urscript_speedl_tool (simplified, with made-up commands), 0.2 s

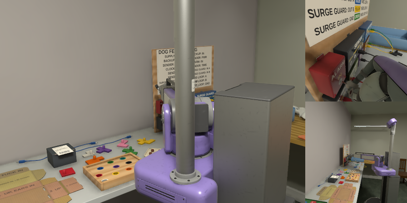R 77 457 1722, -35 84 42, 80 4 59, 0, tips 17 40 122, 16 63 122, 7 32 72, -8 29 65, -17 31 58. Base. Camera 626, -1 22 97, 100 3 0

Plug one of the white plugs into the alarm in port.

speedl(in_tool([0.019, -0.004, 0.012, -0.02, -0.01, 0.04]), a=5)
rq_move(255)
set_thumb([0.000, 0.000, 0.000])
set_index([0.000, 0.000, 0.000])
set_middle([0.000, 0.000, 0.000])
set_ring([0.000, 0.000, 0.000])
set_little([0.000, 0.000, 0.000])
set_base([0.000, 0.000, 0.00])
